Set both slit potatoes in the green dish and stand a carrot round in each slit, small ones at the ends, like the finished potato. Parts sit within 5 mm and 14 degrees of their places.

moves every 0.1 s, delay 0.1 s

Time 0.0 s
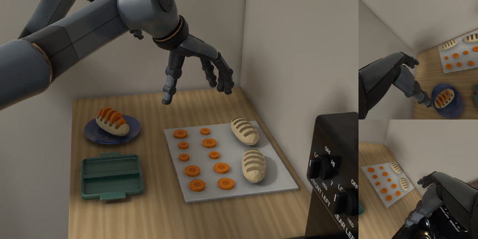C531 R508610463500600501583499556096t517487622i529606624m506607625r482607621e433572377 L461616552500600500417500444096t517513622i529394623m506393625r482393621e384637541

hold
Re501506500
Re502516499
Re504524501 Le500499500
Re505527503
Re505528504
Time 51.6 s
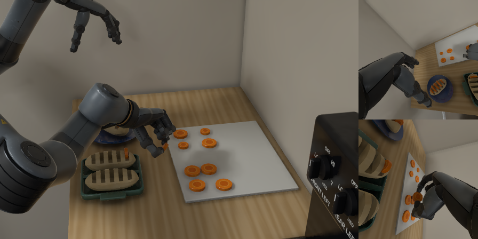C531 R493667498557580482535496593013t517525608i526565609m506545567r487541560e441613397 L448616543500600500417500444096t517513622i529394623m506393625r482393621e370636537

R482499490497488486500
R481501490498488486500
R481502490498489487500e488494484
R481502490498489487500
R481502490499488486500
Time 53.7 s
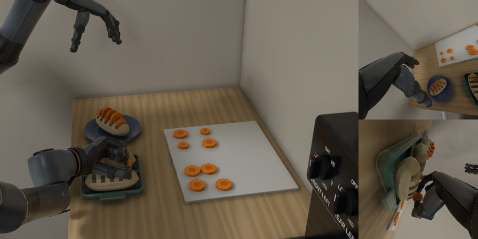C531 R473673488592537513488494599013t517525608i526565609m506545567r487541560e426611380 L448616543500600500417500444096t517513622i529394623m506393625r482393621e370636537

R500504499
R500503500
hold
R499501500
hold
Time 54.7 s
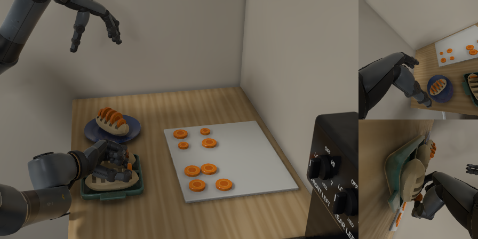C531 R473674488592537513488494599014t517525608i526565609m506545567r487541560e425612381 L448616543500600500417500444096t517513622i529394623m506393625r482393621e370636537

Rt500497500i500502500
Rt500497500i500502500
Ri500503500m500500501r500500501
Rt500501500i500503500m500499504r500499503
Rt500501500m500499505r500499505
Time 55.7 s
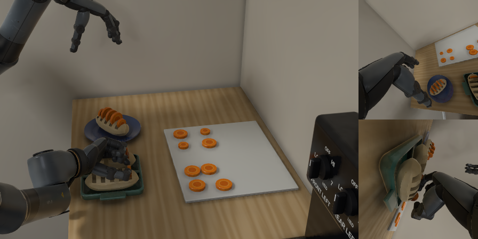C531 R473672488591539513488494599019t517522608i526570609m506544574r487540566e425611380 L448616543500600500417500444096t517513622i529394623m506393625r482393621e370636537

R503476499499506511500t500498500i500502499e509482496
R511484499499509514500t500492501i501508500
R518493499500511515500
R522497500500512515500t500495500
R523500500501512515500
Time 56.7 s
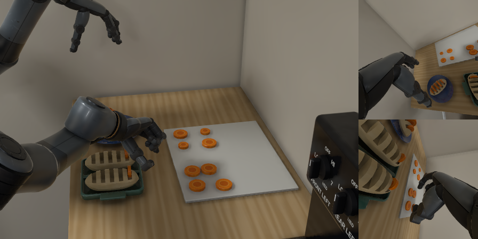C531 R490666486560579487528495596030t517514608i527578609m506544575r487540567e437603385 L448616543501600500417500444096t517513622i529394623m506393625r482393621e370636537

R523502499505511514500
R523503499505512514500
R523503499506512514500
R523503499507511513500
R524503499507511513500
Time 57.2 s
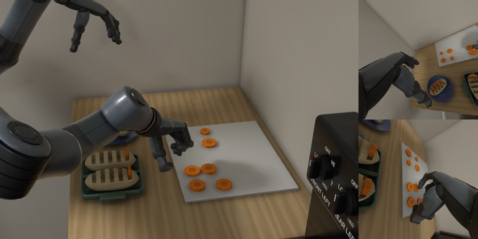C531 R500668485536592484547497588030t517514608i527578609m506544575r487540567e442601389 L448616543501600500417500444096t517513622i529394623m506393625r482393621e370636537

R524504499507511513500
R523505499508511513500
R523507499508511512500
R525507498509511512500
R525509498510511511500
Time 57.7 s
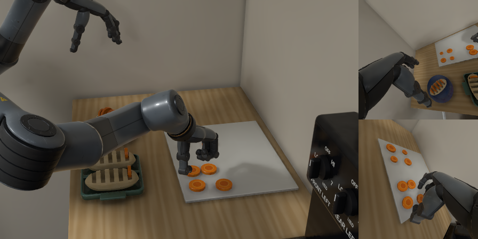C531 R514672485507600495566499575030t517514608i527578609m506544575r487540567e447601395 L448616543501600500417500444096t517513622i529394623m506393625r482393621e370636537

R525511498510511511500
R525514499510511510500
R525515499510511509500
R520515499508508507500
R515512499506505505500
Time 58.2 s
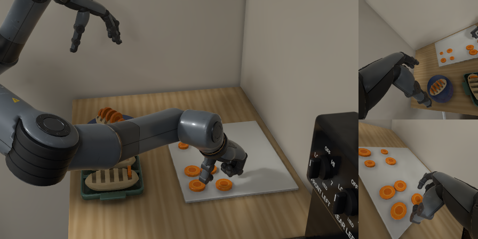C531 R527678485488598514580501560030t517514608i527578609m506544575r487540567e450606403 L448616543501600500417500444096t517513622i529394623m506393625r482393621e370636537

R507507499503503502500
R502502500
hold
hold
R499506499e501499501
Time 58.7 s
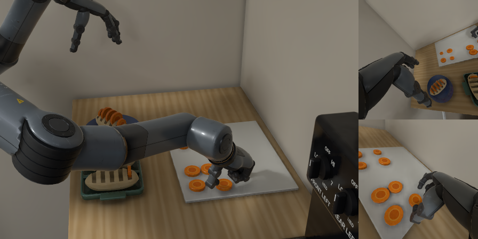C531 R529681486485597519582501557030t517514608i527578609m506544575r487540567e451608407 L448616543501600500417500444096t517513622i529394623m506393625r482393621e370636537

R500511499
R500511500
R499509500t501503500i500497500
R500506500t500508500i499492500
R500503500t500512500i499489500
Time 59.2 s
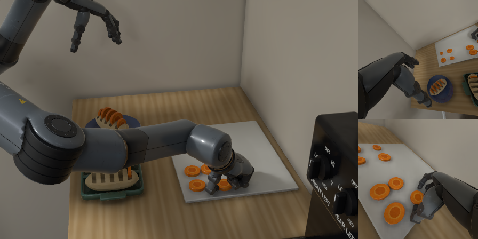C531 R529685485485597519582501557029t517515608i527578609m506544575r487540567e451609408 L448616543500600500417500444096t517513622i529394623m506393625r482393621e370636537

Rt500510500i499488500
R499503499499500500500t500499500i500499499
Rt501499499i500498498m500500498r500500498
Rm500500497r500500497
Rt501502500i500496499m500500497r500500497
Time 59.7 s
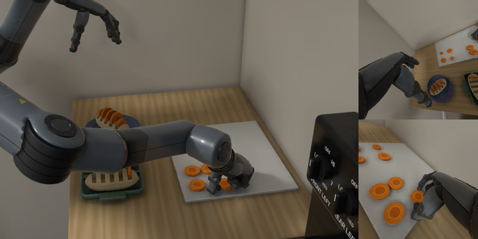C531 R530686485486597518582501557021t517520607i526571609m506544573r487540566e451609409 L448616543501600500417500444096t517513622i529394623m506393625r482393621e370636537

Rm500500497r500500497
R499500500
R497494501t500502500m500500497r500500497
R494484502498498498500
R487471504495495495500
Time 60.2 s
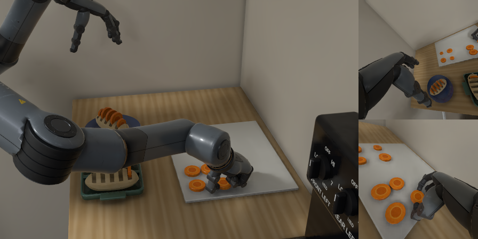C531 R529685486485597518582502557021t517520608i526571609m506544570r487540562e451609408 L448616543500600500417500444096t517513622i529394623m506393625r482393621e370636537

R478465507492493493500m500500498r500501499
R473471508490492491500
R473480508490490489500
R475487509490489489500
R476492508490489489500
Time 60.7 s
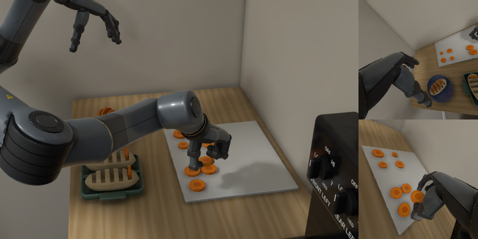C531 R517670488502600500572499569021t517520608i526571609m506544567r487541560e449602399 L447616543501600500417500444096t517513622i529394623m506393625r482393621e370636537

R476493508490489488500
R476494508491490487500
R476495508492490487500
R476496508492489487500
R476496507493489487500
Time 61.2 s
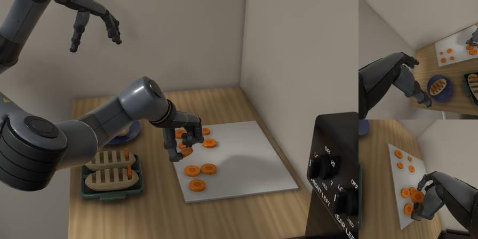C531 R506667492524596487558496581021t517520608i526571609m506544567r487541560e447603396 L448616543500600500417500444096t517513622i529394623m506393625r482393621e370636537

R477497507494489486500
R477498507494489486500
R477497508494489486500
R476498507495489486500e496505498
R476498507495489485500e495506498
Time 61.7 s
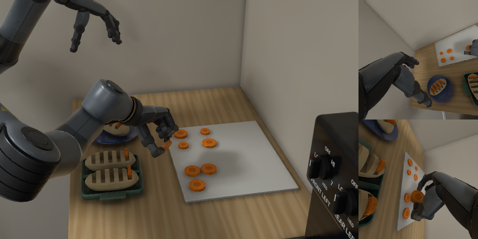C531 R493664496554582484537494593021t517520608i526571609m506544567r487541560e444606395 L448616543500600500417500444096t517513622i529394623m506393625r482393621e370636537

R477499507496489485500e494508498
R476499507497489485500e493508498
R475500507498489485500
R475500507498489485500
R475502507498489485500
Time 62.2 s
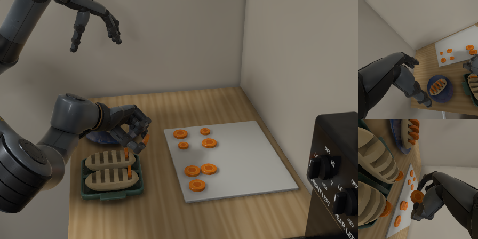C531 R480663500578563493515492599021t517520608i526571609m506544567r487541560e440610393 L448616543500600500417500444096t517513622i529394623m506393625r482393621e370636537

R475503507499489485500
R474504507500489485500
R474505507501489485500
R477506506501491488500
R482507505500493491500
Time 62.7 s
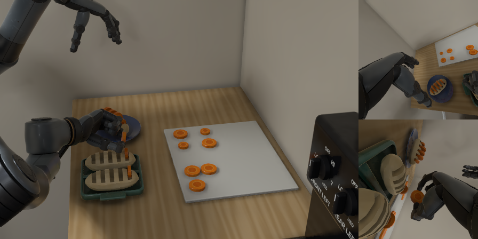C531 R467664504592538510492492599021t517520608i526571609m506544567r487541560e435616392 L448616543500600500417500444096t517513622i529394623m506393625r482393621e370636537

R490506503500496495500
R497505501
hold
R501501500
hold
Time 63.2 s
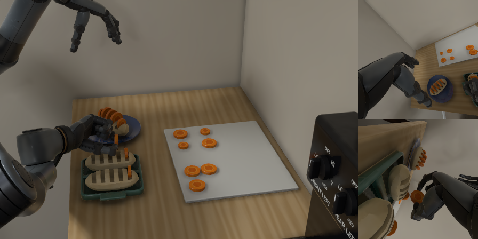C531 R463667505593533515487492599021t517520608i526571609m506544567r487541560e434618393 L448616543500600500417500444096t517513622i529394623m506393625r482393621e370636537

hold
R501503502
R503506503500499500500
R502507503
R500507501
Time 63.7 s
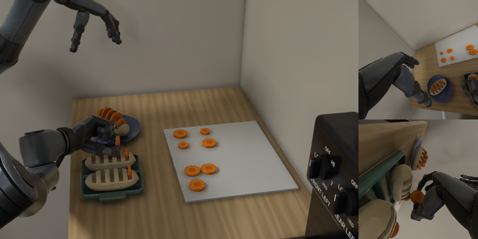C531 R464669506593533515487492599021t517520608i526571609m506544567r487541560e434619394 L448616543501600500417500444096t517513622i529394623m506393625r482393621e370636537

R499508500
R500509499e502501503
R500509500
R500507500
R499505500
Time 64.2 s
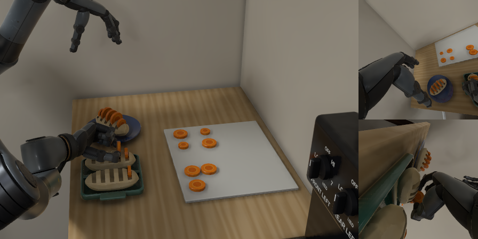C531 R464673506593533515486492599021t517520608i526571609m506544567r487541560e434620395 L448616543500600500417500444096t517513622i529394623m506393625r482393621e370636537

hold
hold
hold
Rt500501500i500498500
Rt500500499i500499500
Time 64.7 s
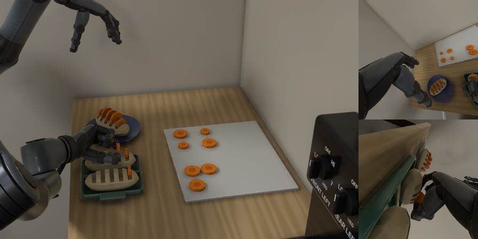C531 R464674506593533515486492599021t517520608i526571609m506544567r487541560e434621395 L448616543501600500417500444096t517513622i529394623m506393625r482393621e370636537

Rt500499500i500501500
Rt500498500i500502500
Rt500497500i500502499
Rt500497500i500503500
Ri500503500m500500502r500500502
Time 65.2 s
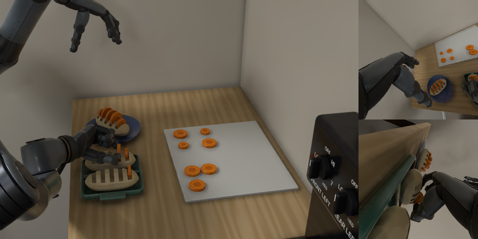C531 R464674506593533515486492599025t517517608i526573609m506544567r487541560e434621395 L448616543501600500417500444096t517513622i529394623m506393625r482393621e370636537

Rm500500505r500499504
Rm500500506r500499505
Rm500500505r500500504
R500496500m500500503r500500503
R499489500500500501500m500500502
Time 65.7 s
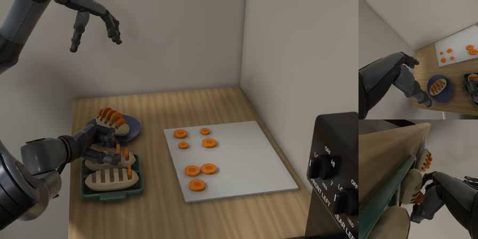C531 R464674506593533515486492599028t517516608i527576609m506544573r487540565e434621395 L448616543501600500417500444096t517513622i529394623m506393625r482393621e370636537

R498480500500501504500
R497473502499503508500
R501475506498505512500t500499500i500502500
R508485510498507515500
R514493513499509515500
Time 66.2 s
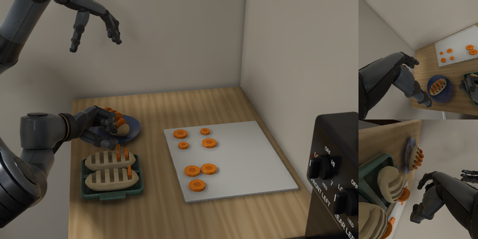C531 R464663508588546510493492599029t517515608i527577609m506544575r487540566e435618394 L447616543501600500417500444096t517513622i529394623m506393625r482393621e370636537

R517498514500509515500e512503518
R517500514500509516500
R517501514501509516500
R516501514501509516500
R517501514501509515500
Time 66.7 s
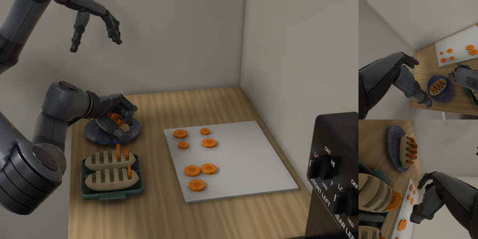C531 R472663514573568497510493599030t517515608i527578609m506544575r487540566e441620403 L448616543500600500417500444096t517513622i529394623m506393625r482393621e370636537

R517501514502509515500
R517503514503509516500
R517503514504509516500
R517502514504508515500
R517502514504508515500
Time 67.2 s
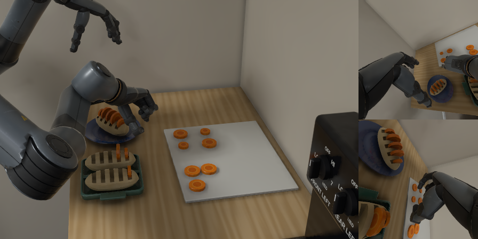C531 R480665522549587490529495596030t517515608i527578609m506544575r487540566e445621413 L448616543501600500417500444096t517513622i529394623m506393625r482393621e370636537

R517503514504508515500
R518504514505509514500
R518505514506509514500e506498516
R517506514506508515500e505498516
R518506514507508514500e503500517
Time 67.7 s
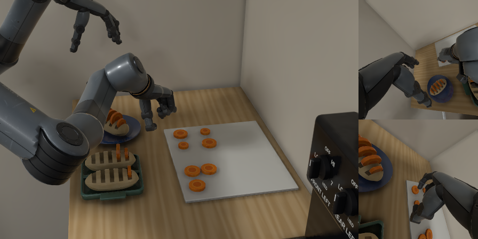C531 R489668531518598493546498589030t517515608i527578609m506544575r487540566e448621423 L448616543501600500417500444096t517513622i529394623m506393625r482393621e370636537

R518509515507508514500
R519512514507508514500
R519514515508508513500
R519518515508508513500
R516518514507507511500
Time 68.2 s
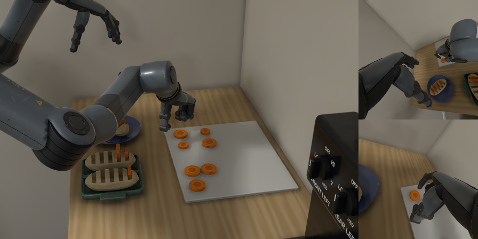C531 R498674538493600504558501582030t517515608i527578609m506544575r487540566e449621434 L448616543501600500417500444096t517513622i529394623m506393625r482393621e370636537

R512517510506505507500
R507511506504503503500
R503505502
hold
R499500499500500500500
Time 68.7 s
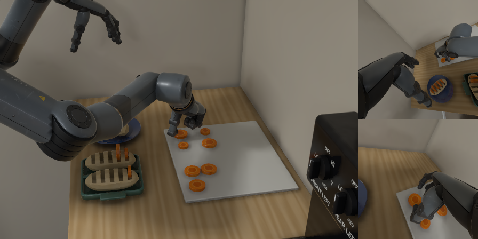C531 R503681544481597514564501577030t517515608i527578609m506544575r487540566e449622442 L448616543500600500417500444096t517513622i529394623m506393625r482393621e370636537

R499500500
R500500500
R500504500
R500510500
R499513500
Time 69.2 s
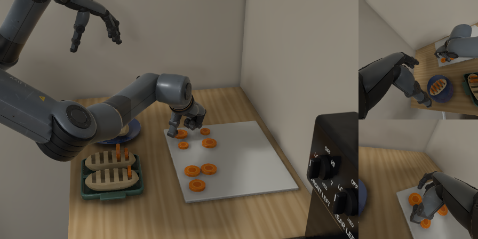C531 R503682543481597514564502577030t517515608i527578609m506544575r487540566e449622443 L448616543500600500417500444096t517513622i529394623m506393625r482393621e370636537

R499511500
R500508500t501506500i500495500
R500504500501500500500t501511500i499490500
Rt500511500i499488500
R500503499t500505500i500496500
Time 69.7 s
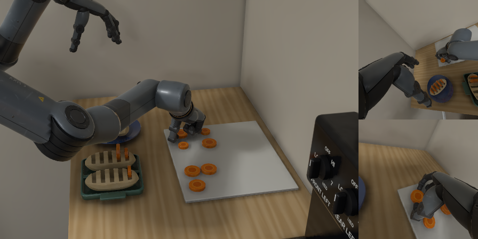C531 R503686544481597514564501577023t518520608i526573609m506544575r487540566e447623444 L447616543501600500417500444096t517513622i529394623m506393625r482393621e370636537

Rt500499499i500498498m500500499r500500499
Rm500500497r500500497
hold
R500503499t500502500i500496499m500500497r500500497
Rm500500497r500500497
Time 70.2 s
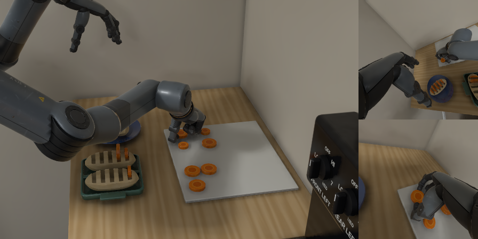C531 R503686544481597515564501577022t517520607i526571609m506544572r487540564e447623444 L448616543501600500417500444096t517513622i529394623m506393625r482393621e370636537

R499498498499500500500
R498490497499499499500m500500497r500501498
R495478492498498496500
R489467484495496493500
R485466478493494489500
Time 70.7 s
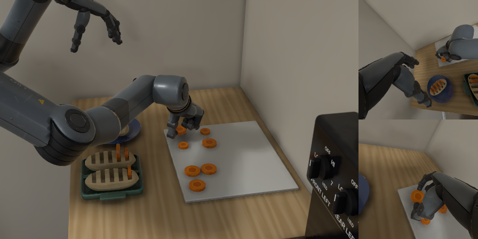C531 R501680541485598511562501578021t517520608i526571609m506544568r487541560e448623440 L448616543500600500417500444096t517513622i529394623m506393625r482393621e370636537

R483474476492492487500
R483484478491491486500
R485490479491492485500e500494475
R485493479492492485500
R485493479493491485500
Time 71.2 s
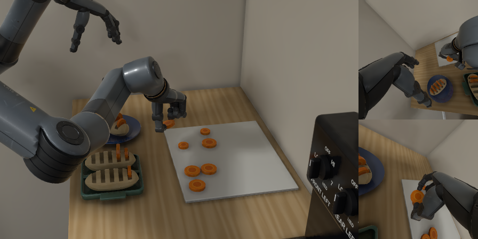C531 R494669529508600497552498586021t517520608i526571609m506544568r487541560e449620424 L448616543500600500417500444096t517513622i529394623m506393625r482393621e370636537

R484494479494491484500
R485495479494492484500
R485497480494492484500
R485497480495491484500
R485497480495491484500
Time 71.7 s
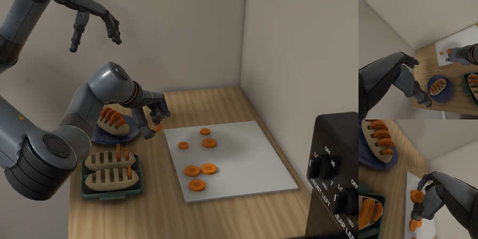C531 R487666517539592490536495593021t517520608i526571609m506544568r487541560e446619411 L448616543500600500417500444096t517513622i529394623m506393625r482393621e370636537

R485498480496492484500
R486498479497492484500
R485499479497491483500
R485499479497491483500e487492476
R485500479498491483500e486491476
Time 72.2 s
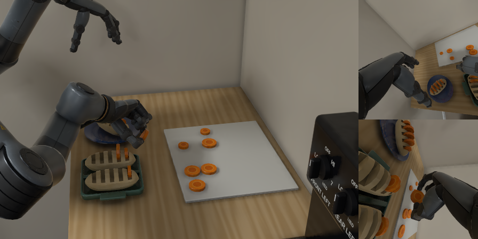C531 R479664505569572494516492598021t517520608i526571609m506544568r487541560e439617397 L448616543500600500417500444096t517513622i529394623m506393625r482393621e370636537

R485501478499491483500e484491476
R484502477499491483500
R484503477500491483500
R484504476500491484500
R485506478500492485500
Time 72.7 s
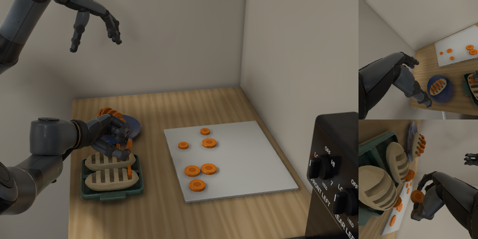C531 R472664493588547506497492600021t517520608i526571609m506544568r487541560e430611384 L448616543500600500417500444096t517513622i529394623m506393625r482393621e370636537

R488507481501494488500
R491508487501496492500
R496507495
R499504500
hold
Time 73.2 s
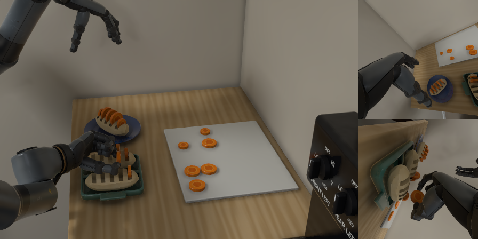C531 R467667486593533514488492599021t517520608i526571609m506544568r487541560e425608378 L448616543501600500417500444096t517513622i529394623m506393625r482393621e370636537

hold
hold
R502503500
R504506501500499500500
R503506501
R501506500
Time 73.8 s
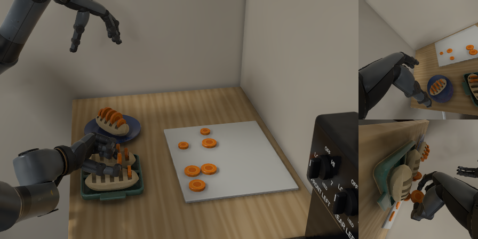C531 R468669486593533515487492599021t517520608i526571609m506544568r487541560e426609379 L448616543501600500417500444096t517513622i529394623m506393625r482393621e370636537

R500508500
R499508500
R499508500
R499508500
hold
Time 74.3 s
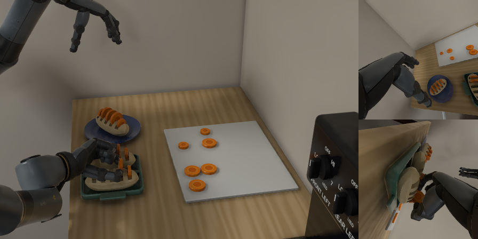C531 R468673487593533515487492599021t517520608i526571609m506544568r487541560e425611380 L448616543501600500417500444096t517513622i529394623m506393625r482393621e370636537

hold
R500500500
hold
Ri500498500
Rt500501500i500499500
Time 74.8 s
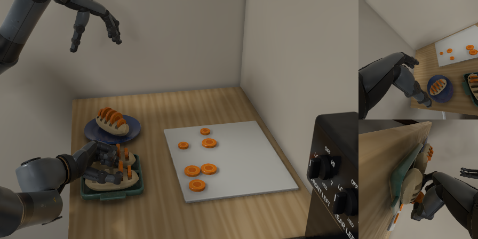C531 R468674487593533515487492599021t517520608i526571609m506544568r487541560e425611380 L448616543501600500417500444096t517513622i529394623m506393625r482393621e370636537

Rt500499500i500501500
Rt500498500
Rt500497500i500502500
Rt500497500i500502500
Ri500503500
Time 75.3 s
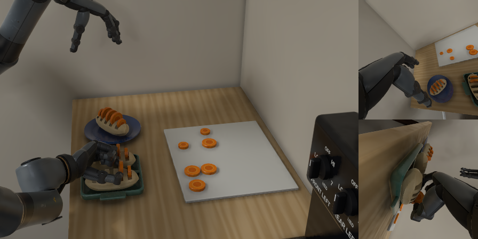C531 R468674487593533515487492599024t517518608i526573609m506544568r487541560e425611380 L448616543501600500417500444096t517513622i529394623m506393625r482393621e370636537

Rm500500504r500499503
Rm500500505r500499505
R500501500m500500505
R500500500m500500503r500500503
R499492500m500500502r500500502
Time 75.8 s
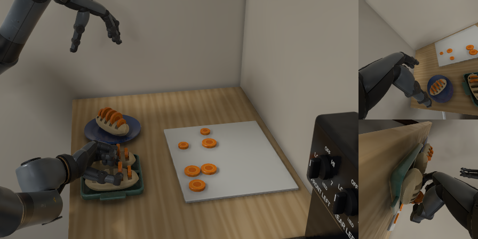C531 R468674487593533515487492599027t517516608i527576609m506544572r487540564e425612380 L448616543501600500417500444096t517513622i529394623m506393625r482393621e370636537

R498483500499501502500e504488495
R498475499499503506500m500500501
R499472499499505511500t500498500i500502500
R505480499499508513500
R512490499499511514500
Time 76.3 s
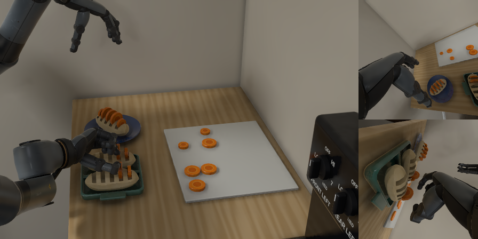C531 R467665486590541511492492599028t517516608i527576609m506544575r487540566e426605378 L448616543500600500417500444096t517513622i529394623m506393625r482393621e370636537

R517496500500512514500
R517499500501512514500
R517500500501513514500
R517501499502513514500
R517501499503512514500
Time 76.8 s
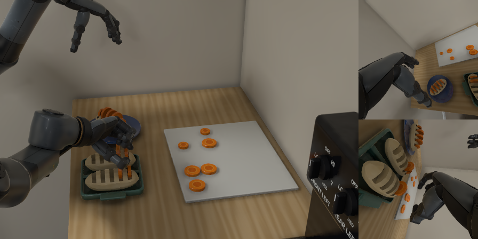C531 R475663485576564492516493599030t517515608i527578609m506544575r487540566e430605380 L448616543500600500417500444096t517513622i529394623m506393625r482393621e370636537

R518501499503512514500
R518501499503512514500e512496508
R517502499504512514500
R518502499505512514500
R518501499506512513500
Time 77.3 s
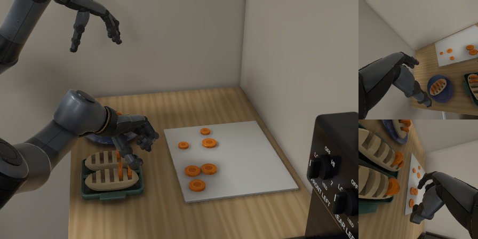C531 R484664484554582482539495592030t517515608i527578609m506544575r487540566e435604384 L448616543501600500417500444096t517513622i529394623m506393625r482393621e370636537

R517501499507512513500
R517502499507512513500
R518503499507512512500
R518504498507511512500
R518505498508511512500
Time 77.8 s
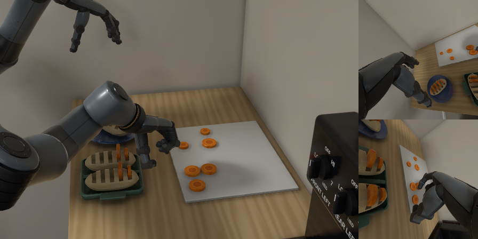C531 R493666484527595484560496580030t517515608i527578609m506544575r487540566e439604387 L448616543501600500417500444096t517513622i529394623m506393625r482393621e370636537

R518506498509512511500
R518507498510512511500
R518508498510511511500
R519510499510511510500
R519513499511512509500
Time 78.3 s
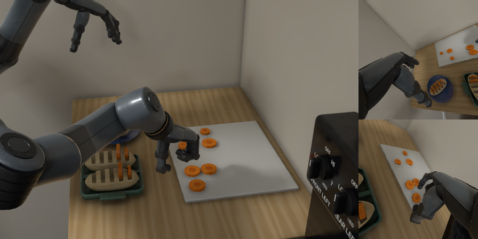C531 R501669484505600496575499566030t517515608i527578609m506544575r487540566e440606390 L448616543501600500417500444096t517513622i529394623m506393625r482393621e370636537

R519517498511512508500
R518520498510510508500
R515518499509508506500
R511515499506506504500
R505509499503503501500
